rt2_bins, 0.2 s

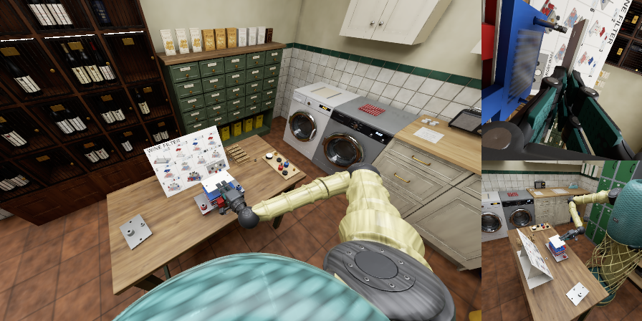R 614 -131 154, 97 20 -17, 17 4 99, 3. Base. Camera 126 -32 812, 66 -27 -70, -38 -92 0

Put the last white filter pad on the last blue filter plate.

0 128 128 123 128 127 128 255 128 128 128
